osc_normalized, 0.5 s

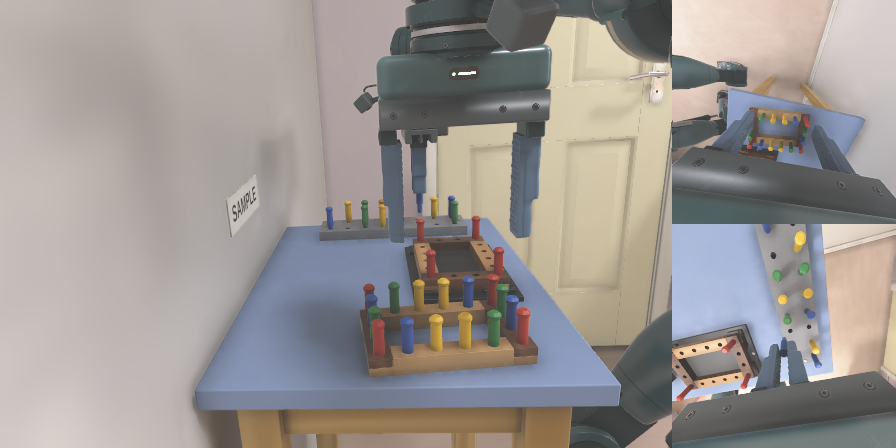R 392 -251 827, 0 0 -100, 0 -100 0, 11. L 399 168 891, 0 1 -100, 100 0 0, 80. Base. Camera 456 524 1001, 9 -95 -29, -99 -7 -7

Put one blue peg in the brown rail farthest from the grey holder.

[-0.055, 0.677, 0.018, 0.000, 0.000, 0.000, 1.00, 0.000, 0.000, 0.000, 0.000, 0.000, 0.000, -0.46, 0.000, 0.000, 0.000]
